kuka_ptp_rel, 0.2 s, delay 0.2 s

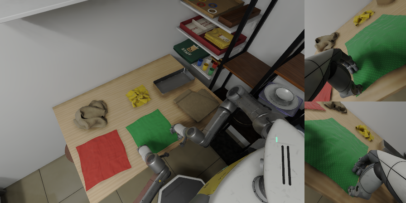R joints 48 45 -107 122 -2 -79 115, 446 -126 21, 0 0 -100, 100 0 0, 40, tips 14 23 134, 25 79 135, 6 79 135, -11 79 131. L joints 14 35 -66 119 -10 -81 76, 452 119 21, 1 0 -100, -100 -1 -1, 40, tips 14 -23 134, 25 -78 135, 6 -79 135, -11 -79 131. Torso joints 840. Base. Camera 194 273 1087, 45 -33 -83, -57 -82 2

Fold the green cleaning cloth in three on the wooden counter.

R: PTP_REL {A1 -0.21, A2 -0.05, A3 -0.02, A4 -0.38, A5 -0.21, A6 0.28, A7 0.03}
R: GRIP(39.8)
L: PTP_REL {A1 -0.06, A2 -0.11, A3 -0.06, A4 -0.30, A5 -0.14, A6 0.21, A7 0.06}
L: GRIP(39.8)
